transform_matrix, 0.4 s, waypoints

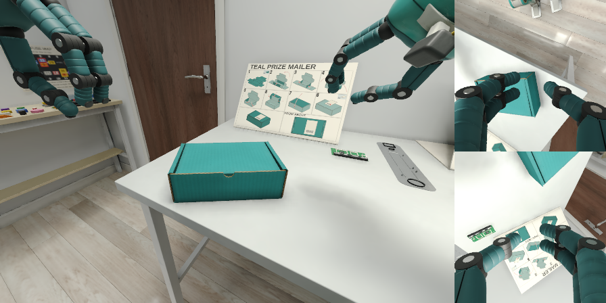R 481 -222 220, 72 10 -68, 37 78 51, 23, tips 0 -21 145, 12 20 146, -12 20 146. L 424 170 217, -10 -36 -93, 23 90 -37, 30, tips 0 26 146, 12 -21 147, -12 -21 147. Base. Head -3 27. Camera 199 -5 252, 89 -5 -45, -5 -100 0
right matrix: -0.585 0.371 0.722 0.481 0.619 0.779 0.101 -0.222 -0.525 0.506 -0.685 0.220; gripper: 0.023; thumb: 0.000 -0.021 0.145; index: 0.012 0.020 0.146; middle: -0.012 0.020 0.146
left matrix: -0.968 0.230 -0.098 0.424 0.250 0.900 -0.356 0.170 0.006 -0.370 -0.929 0.217; gripper: 0.030; thumb: 0.000 0.026 0.146; index: 0.012 -0.021 0.147; middle: -0.012 -0.021 0.147
base: 0.000 0.000 0.000
head: -0.052 0.471

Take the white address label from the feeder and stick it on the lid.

right matrix: -0.352 0.406 0.843 0.484 0.888 0.430 0.164 -0.259 -0.296 0.806 -0.512 0.215
left matrix: -0.968 0.231 -0.100 0.425 0.251 0.901 -0.355 0.170 0.008 -0.369 -0.930 0.217; gripper: 0.015; thumb: 0.000 0.018 0.146; index: 0.012 -0.013 0.147; middle: -0.012 -0.013 0.147
